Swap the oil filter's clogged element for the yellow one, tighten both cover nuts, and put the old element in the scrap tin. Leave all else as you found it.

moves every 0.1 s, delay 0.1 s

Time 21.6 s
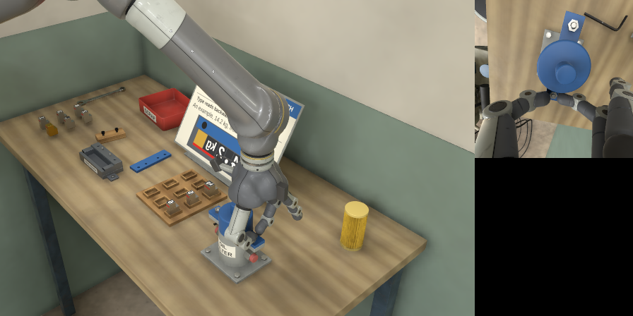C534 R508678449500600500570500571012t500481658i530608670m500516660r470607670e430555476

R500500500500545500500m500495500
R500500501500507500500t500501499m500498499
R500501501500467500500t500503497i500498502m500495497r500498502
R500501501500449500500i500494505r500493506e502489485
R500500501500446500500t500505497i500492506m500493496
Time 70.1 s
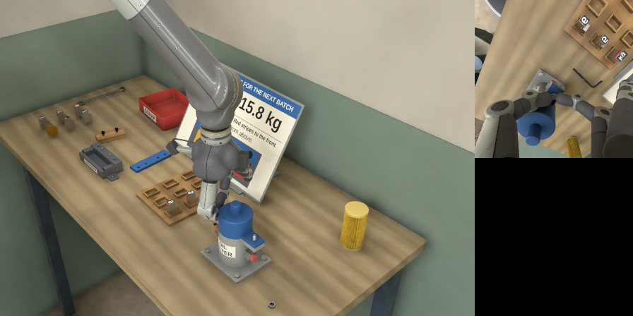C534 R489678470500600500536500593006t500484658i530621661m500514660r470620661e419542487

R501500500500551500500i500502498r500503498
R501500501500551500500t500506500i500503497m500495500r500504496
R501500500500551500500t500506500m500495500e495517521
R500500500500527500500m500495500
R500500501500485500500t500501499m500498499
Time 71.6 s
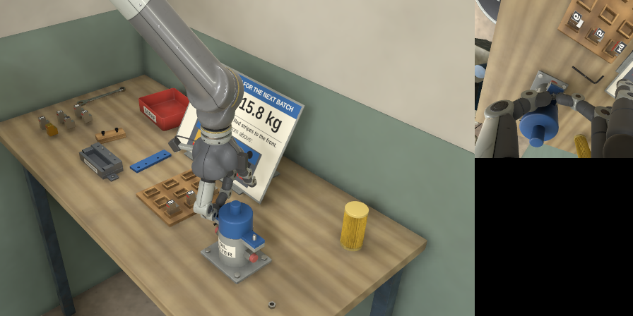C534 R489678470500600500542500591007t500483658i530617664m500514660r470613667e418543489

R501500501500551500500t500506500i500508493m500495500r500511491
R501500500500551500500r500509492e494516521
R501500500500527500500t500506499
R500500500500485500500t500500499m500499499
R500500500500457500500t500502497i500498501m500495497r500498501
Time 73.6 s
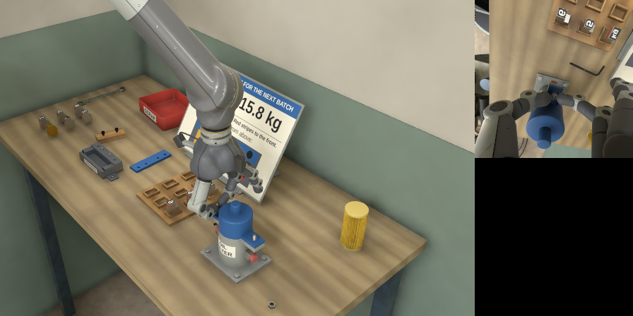C534 R489678470500600500567500574011t500482658i530609669m500516660r470608669e418544493

R501499500500551500500t500506500
R500500501500527500500
R500500500500485500500t500500499m500499499
R500501500500457500500t500502497i500499501m500495497r500499501e504489485
R499501500500449500500t500505496i500493506m500492495r500493506
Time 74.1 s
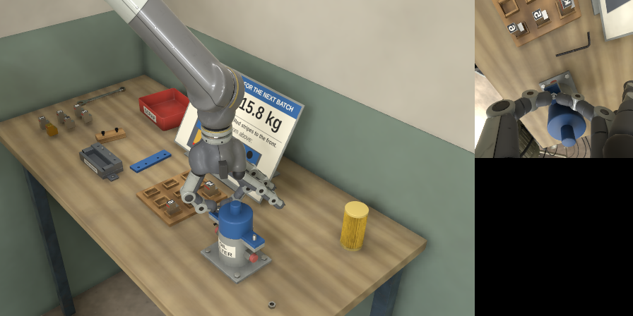C534 R489678470500600500597500523005t500485659i530624657m500514661r470624657e416548498

R499500500500449500500t500507496m500490495
R498500500500449500500i500492506r500492506e505487479
R499500500500461500500t500503498i500499501m500495497r500499501
R499500500500482500500t500499500i500505496m500499500r500505496
R499500500500507500500t500498500m500501500
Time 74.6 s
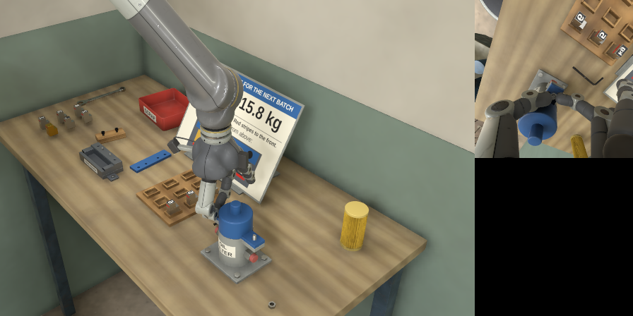C534 R489678470500600500533500594005t500484658i530616664m500513660r470617664e418542488

R500500500500533500500t500497500m500503500
R501500500500548500500t500497500i500501499m500504500e496513521
R501500500500551500500i500501499
R501500500500551500500t500506500i500503497m500495500r500503497e495516521
R501500500500551500500m500495500
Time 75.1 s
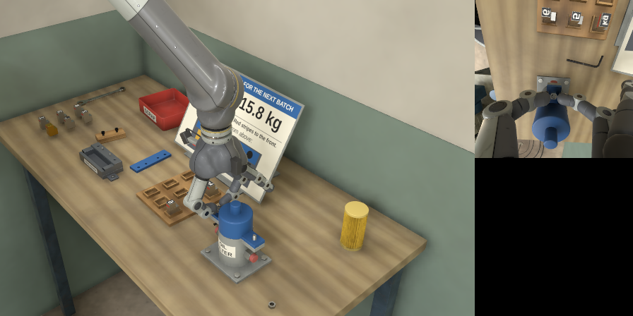C534 R489678470500600500580500560012t500481658i530622659m500517660r470622659e417546495

R500500501500527500500m500495500r500502498
R500500501500485500500t500501499m500498499
R500500500501457500500t500503497i500497503m500494497r500497503e504487484
R499501500501449500500i500495505m500494496r500493506
R499500500500449500500t500504497i500493506m500493496r500493506
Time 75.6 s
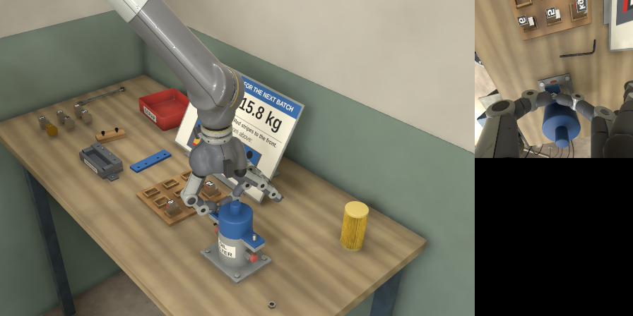C534 R489678470500600500592500540006t500485659i530625657m500513661r470625657e417547496

R499500500500449500500t500505497i500492506m500492496r500492506
R499500500500461500500t500502498i500499501m500496498r500499501
R499500500500482500500t500500501i500505496m500500501r500504497e501497495
R499500500500507500500t500498500m500502500
R500500500500532500500t500497500m500503500
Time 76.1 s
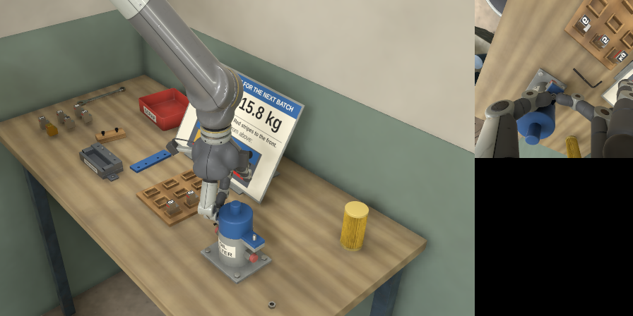C534 R489678470500600500530500595005t500484658i530618662m500513660r470617663e419541487

R501500500500547500500t500496500m500504500
R502500500500552500500i500504497r500502498e495515523
R501500501500552500500t500506499i500505495m500495499r500504496
R500500501500551500500
R500500499500527500500m500495500
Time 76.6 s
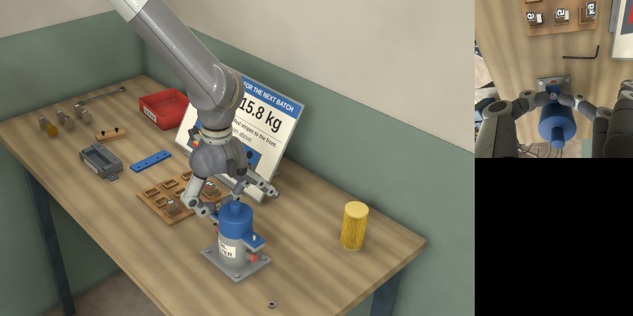C534 R489678470500600500591500542011t500482658i530622659m500516660r470622659e416548497

R500500500500484500500t500500499m500499500e501497496
R500500500500457500500t500502498i500498502m500495497r500498502
R500500500500449500500t500504496i500495505m500492495r500494505
R499500499500448500500t500506496i500493506m500490494r500493506
R499500499500449500500i500492506m500491495r500492506e505488480
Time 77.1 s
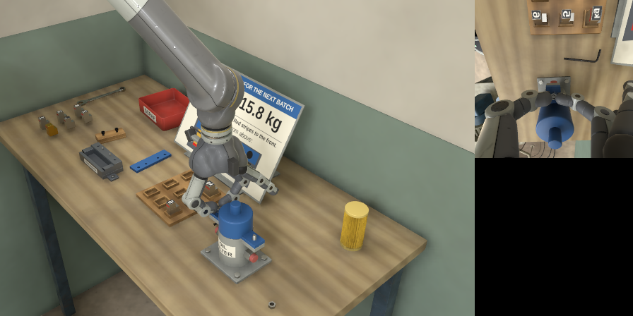C534 R489678470500600500576500565006t500484658i530623658m500513660r470622659e417545494

R499500500500462500500i500492506m500490495r500492506
R499500500500483500500i500492506r500492506
R500500500i500492505r500492505
Ri500492505r500492505
R500500500500500500500i500492505r500492505
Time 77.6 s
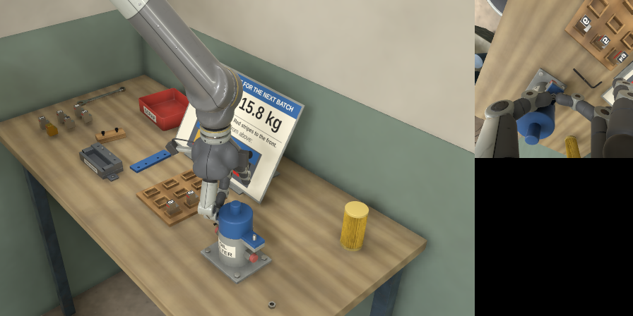C534 R489678470500600500530500595005t500484658i530610668m500513660r470610668e418541488

Ri500492505r500492505
Ri500492504r500492504
Rt500503498i500499501m500495497r500498501
Rt500499500i500505497m500499500r500505497
R500500500500511500500t500498500m500502500
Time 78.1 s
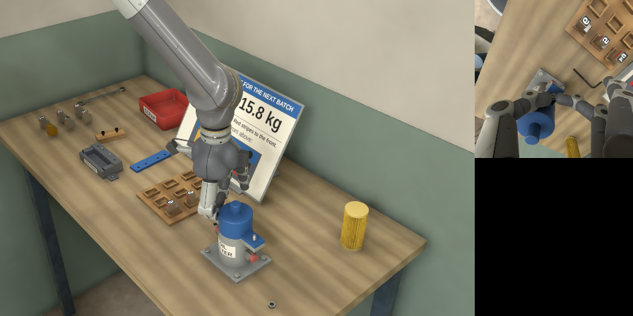C534 R489678470500600500530500595005t500484658i530599675m500513660r470599674e418541488

R500500500500532500500t500497500m500503500
R500500500500547500500t500497500m500503500e496512519
R501500500500551500500i500508495r500508495
R501500500500551500500t500506500i500520486m500495500r500520486e495516521
R501500500500551500500t500506500m500495500
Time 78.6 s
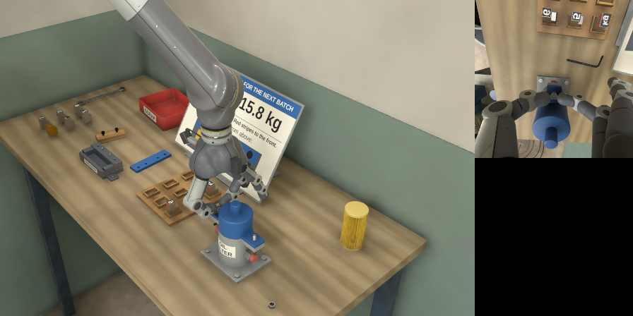C534 R489678470500600500580500560012t500481658i530607670m500516660r470607670e417546495

R500500501500527500500m500495500
R500500500500485500500t500501499m500498499
R499500500501457500500t500503497i500501499m500495496r500499501e504487485
R499501500501449500500t500505496i500496503m500491495r500494505
R499500500500448500500i500492506m500490494r500491508
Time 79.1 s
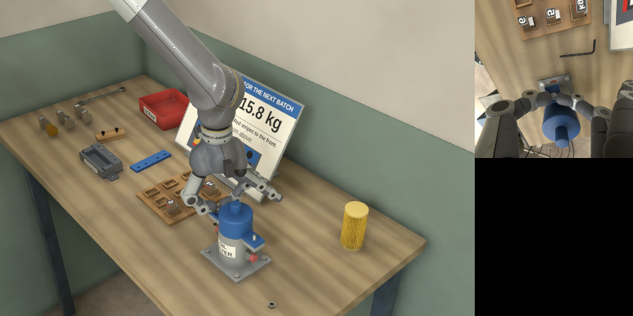C534 R489678470500600500587500549006t500485658i530622659m500513660r470624658e417547497

R499500500500449500500t500506497i500492506r500492507
R499500500500461500500t500503498i500501500m500495497r500499501
R499500500500482500500t500500499i500509493m500500501r500505496
R499500500500508500500t500498500m500502500e499504506
R500500500500533500500t500497500m500503500
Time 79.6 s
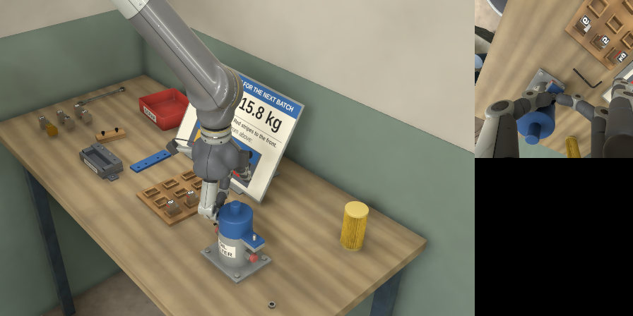C534 R489678470500600500529500596006t500484658i530614666m500513660r470618663e419541487

R501500501500547500500i500501499m500503500
R502500500500551500500t500498500i500503498r500502498
R501500499500552500500t500506500i500506495m500495500r500503497e495516522
R501499500500551500500t500506500
R500500501500527500500m500495500
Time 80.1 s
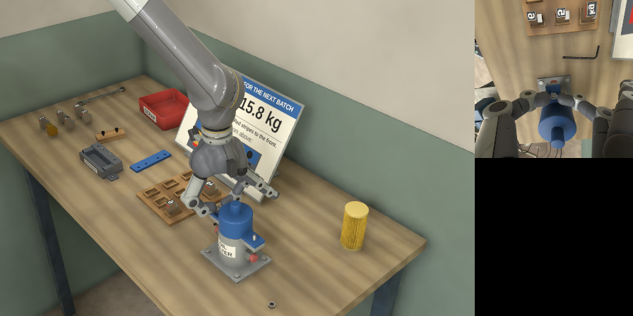C534 R489678470500600500586500551011t500482658i530620661m500516660r470621660e416548497

R500500500500485500500t500501499m500498499
R500501500500457500500t500503497i500498501m500494496r500502498
R499501500500449500500t500505496i500494505m500491495r500498502e504486482
R499500500500449500500t500506496i500493506m500490495r500494505
R499500500500449500500i500492506r500492506
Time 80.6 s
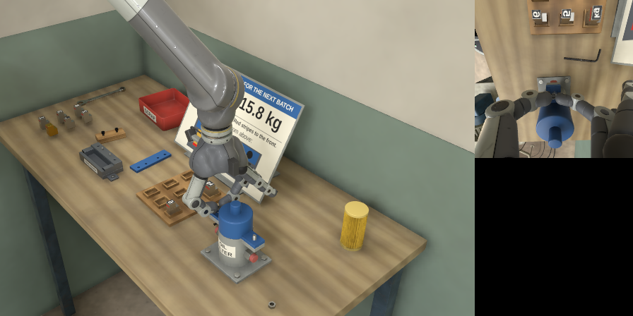C534 R489678470500600500582500557005t500484659i530623659m500513660r470620661e417546495

R499500500501460500500t500503498i500498501m500495497r500497502
R499500500501482500500t500500501i500504496m500499500r500504497
R499500500500508500500t500498500m500502500e498504508
R499500500500533500500t500497500m500503500
R500500501500547500500t500496500m500504500
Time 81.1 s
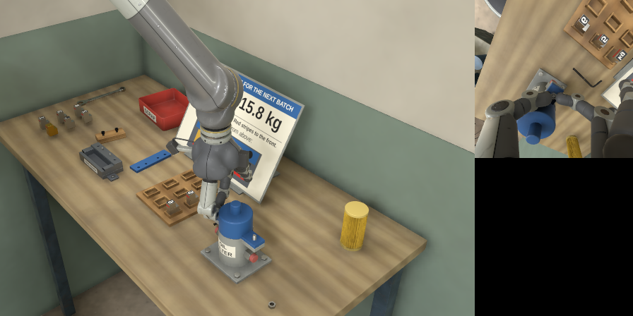C534 R489678470500600500536500593006t500484659i530620661m500514661r470618663e418542489

R502500500500551500500i500502499r500502498
R502500500500551500500t500506499i500504497m500495499r500506495
R501500500500551500500e495517521
R500500500500527500500i500501499m500495500
R500500501500484500500t500500499m500499500
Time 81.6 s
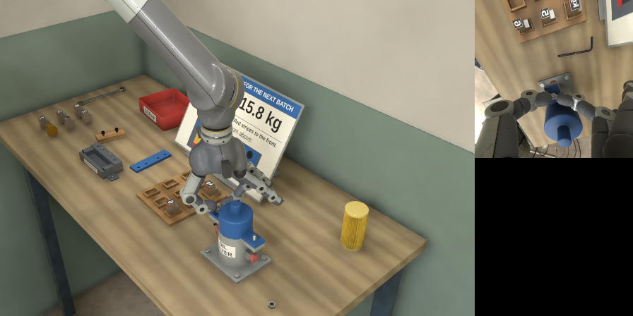C534 R489678470500600500597500523006t500484658i530624657m500513660r470623658e416550500

R500500501500457500500t500502498i500498502m500496498r500499501
R499500500500449500500t500504496i500493506m500492495r500495504e505486481
R499500500500449500500t500506496m500490494r500492507
R499500500500449500500i500492506r500493506
R499500500500461500500i500492506m500490495r500492506
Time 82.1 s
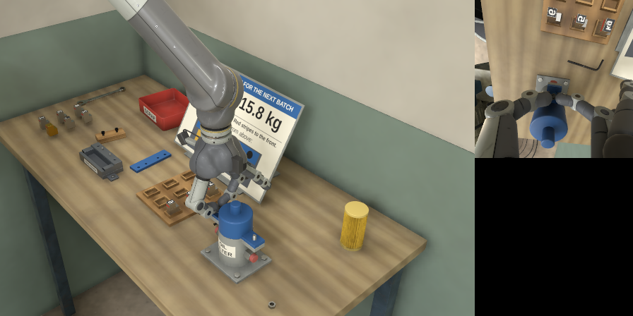C534 R489678470500600500561500579005t500484658i530619661m500513660r470620661e417544492

R499500500500483500500i500492506r500491506
Ri500492505r500493505
R500500500500500501500i500492505r500492505
Ri500492505r500492505
Ri500492505r500494503
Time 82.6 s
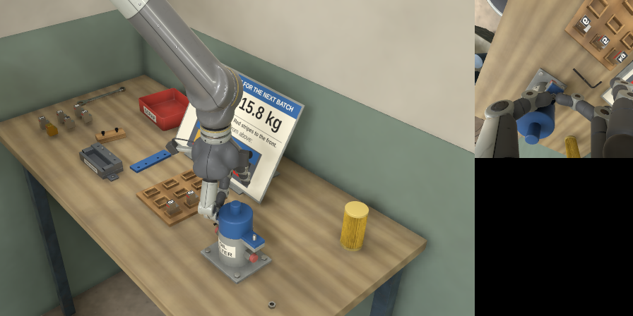C534 R489678470500600500529500596005t500484658i530607670m500513660r470608670e419541487

Rt500503498i500498501m500495497r500501500
Rt500501500i500504497m500499500r500505497
R500500500500511500500t500498500m500502500
R500500500500532500500t500497500m500503500r500502498e496508516
R500500500500547500500t500496500i500502499m500503500
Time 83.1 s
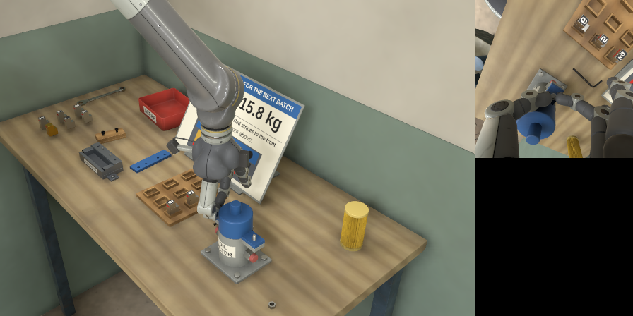C534 R489678470499600500532500595006t500484658i530604672m500513660r470607671e418542488

R501500501500551499500m500502500r500507495
R501500500500551499500t500506500i500518487m500495500r500521484e494515522
R501500499500551500500t500506500
Rt500506500m500495500
R500500500500485500500t500500499m500499499
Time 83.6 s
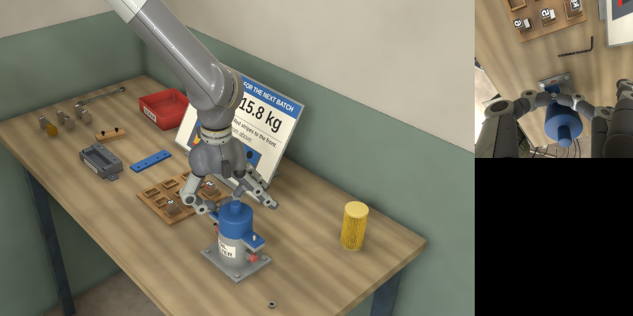C534 R489678470500600500597500524006t500484659i530620661m500513661r470616664e416550500

R499501500500457500500t500503497i500499501m500495497r500503497
R499501500500449500500t500505496i500493506m500492495r500498501e505486481
R499500500500448500500t500506496m500490494r500494505
R499500500500449500500i500492506m500490495r500493505
R499500500500461500500t500503498i500499501m500495497r500500501
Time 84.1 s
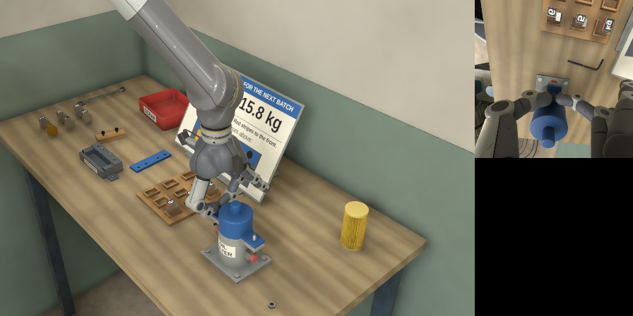C534 R489678470500600500561500579005t500484658i530619662m500513660r470616665e417544492

R499500500500482500500t500500501i500505496m500500501r500505496
R499500500500507500500t500498500m500502500r500505496e499503506
R500500500500533500500t500497500m500503500
R501500501500548500500t500496500i500501499m500503500
R501500501500551500500i500501499r500504497
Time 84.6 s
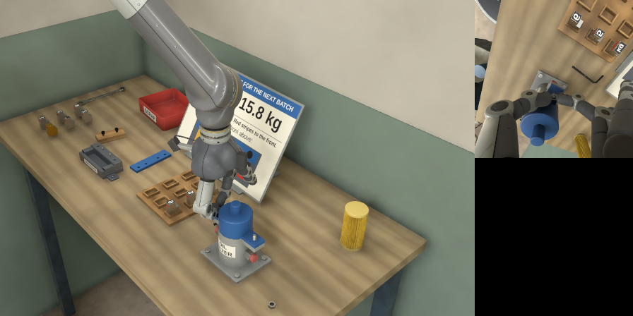C534 R489678470500600500551500586008t500483658i530621660m500515660r470616665e418543491

R501500500500551500500t500506500i500503497m500495500r500509492e495517521
R501499499500551500500
R500500500500527500500m500494500
R500500500500485500500t500500499m500499499
R500501500500457500500t500502497i500498502m500495497r500503497e504488485
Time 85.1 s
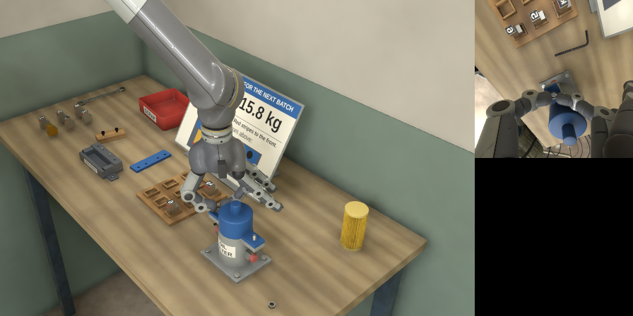C534 R489677470500600500598500518005t500485659i530624657m500513661r470620661e415550500

R499501500500448500500t500505496i500493506m500491495r500499501
R499500500500448500500t500506496i500493506m500490495r500495504
R499500500500449500500i500492506r500493505e505487480
R499500500500461500500t500503498i500499501m500495497r500498502
R499500500500482501500t500499500i500505496m500499500r500504497
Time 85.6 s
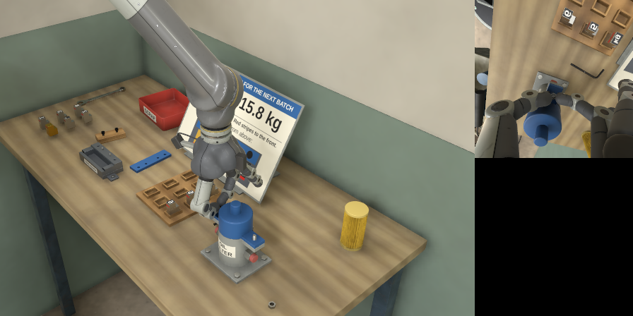C534 R489678470500600500544500590005t500484658i530617663m500513660r470615665e418543490

R499500500500508501500t500498500m500502500
R500500500500533500500t500497500i500503497m500503500
R500500500500547499500t500497500m500504500e495512520
R501500501500551500500i500501499r500502498
R501500500500552500500t500506500i500504497m500495500r500506495
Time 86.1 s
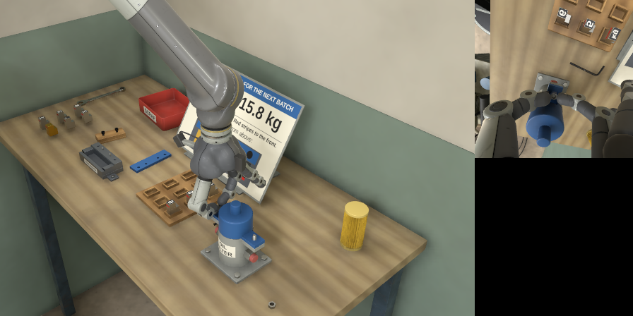C534 R489678470500600500567500575010t500482658i530621660m500516660r470619662e417544493

R502500500500551500500e495516520
R501500500500527500500
R500500501500485500500t500501499m500498499
R499501500500457500500t500503497i500497502m500495497r500500499
R499501500501448500500i500495504m500494496r500497502e504485481
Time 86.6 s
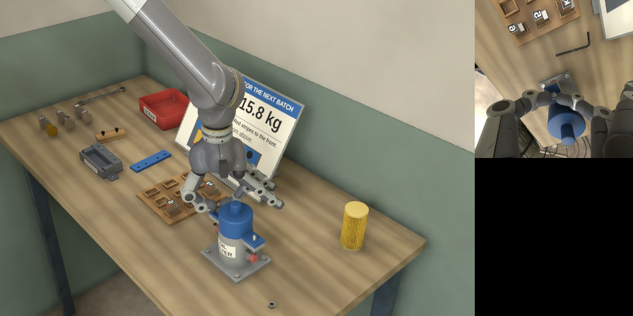C534 R489677470499600500597501523005t500485659i530625657m500513661r470623659e416549499

R499500500501448500500t500504497i500493505m500493496r500496504
R499500500500449500500t500505497i500492506m500492496r500497503
R499500500500461500500i500492506r500497502
R499500500500482500500t500506497i500492505m500491496r500496503
Rt500506496i500492505m500490495r500496503
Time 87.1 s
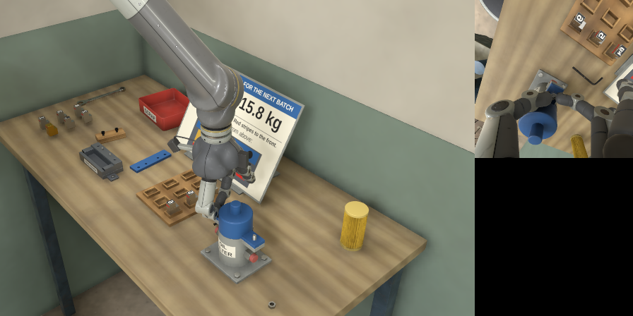C534 R489678470500600500533500594005t500485658i530615664m500513660r470615665e418542488

Rt500507496i500492505m500489495r500498501
Ri500493504r500498501
Rt500503498i500499501m500495497r500501500
R499501500500500500500t500500499i500504497m500499500r500504497
R499501500500511500500t500498500i500505497m500502500
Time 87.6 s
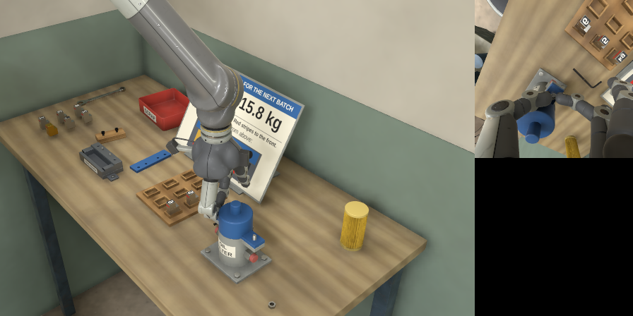C534 R489678470500600500530500596005t500485659i530605671m500513661r470606671e418541488

R500501500500533500500t500497500m500503500e497509516
R501500500500547500500t500496500m500504500
R502499501500551500500
R501500500500551500500t500506500i500515489m500499500r500514489e494516522
R501500499500550500500t500506500m500499500
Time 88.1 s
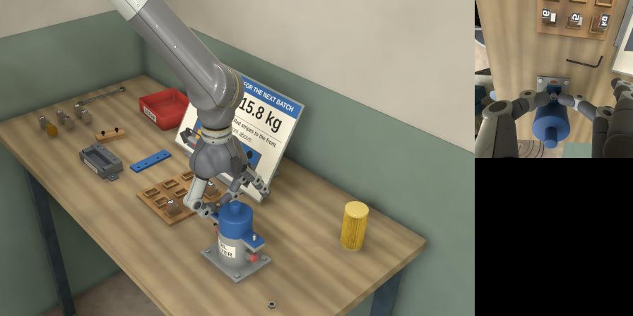C534 R489678470500600500581500559013t500481658i530610668m500517661r470611668e417546495

Rt500506500r500511491
R500500500500485500500t500500499m500499499
R500500501500457500500t500502498i500499501m500496498r500500499
R500500500500449499500i500494505m500494497r500496503e504485482
R500500500500447500500t500503498i500493506r500494505
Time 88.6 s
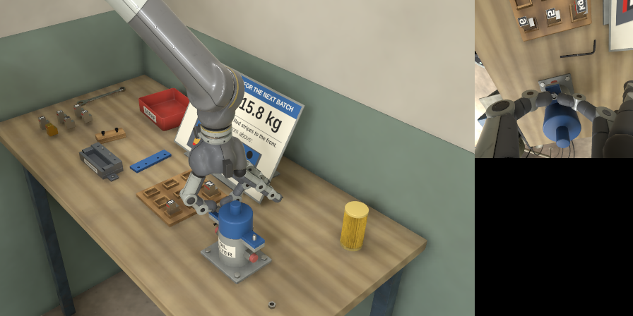C534 R489678470499600500588501548007t500485658i530624657m500515660r470624658e416547497

R500500500500448500500t500504497i500492506m500494497r500492506
R500500500500461500500t500502499i500499501m500497499r500498502
R500499500500482500500t500501500i500505496m500501500r500504497
R500500501500507500500t500498500m500502500
R500500501500533500500m500503500e497509515
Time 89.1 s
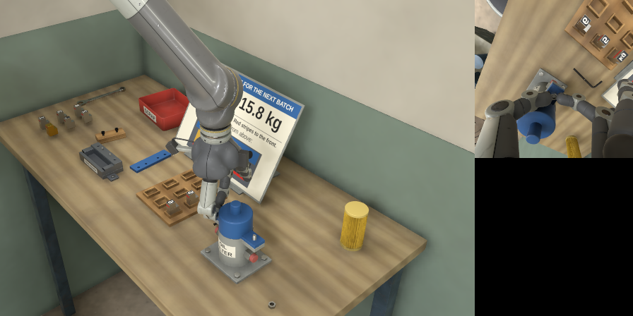C534 R489678470500600500530500596007t500484658i530619662m500515660r470619662e418541488

R500500501500547500500t500498500i500501499m500501500
R501500501500551500500t500498500i500501499r500501499e495515522
R501500499500551500500t500506499i500503498m500495500r500503497
R501500499500551500500t500506499
R500500500500527500500t500505500m500495501
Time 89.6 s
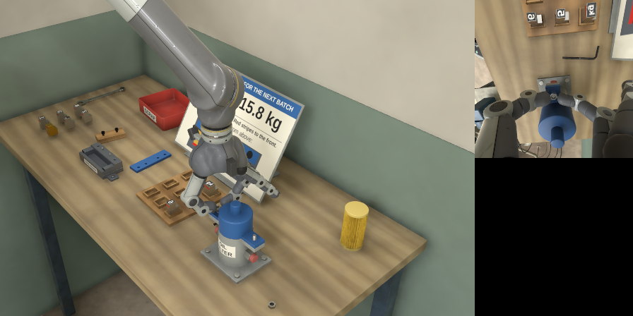C534 R489678470500600500586500551011t500482658i530622659m500516660r470622659e416548498

R500500501500485500500t500501499m500498499e501497496
R500501501500457500500t500503497i500497503m500494496r500496504
R499501501500448500500t500505496i500493506m500491494r500493506
R499500500501448500500t500506496i500493506r500493506e505486480
R499500500501449500500i500492506m500490495r500492506
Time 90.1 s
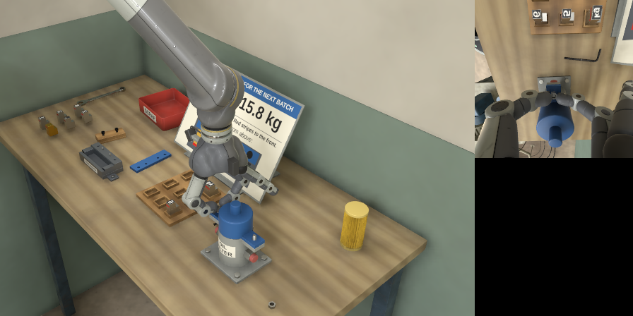C534 R489678470500600499576500565007t500484658i530622660m500514660r470622660e417546495

R499500500500461500500t500503498i500499501m500495497r500499501
R499500501500482500500t500500501i500504496m500499500r500504497
R499500501500508500500t500498500m500502500
R499500501500533500500t500497500m500503500
R501500500500547500500
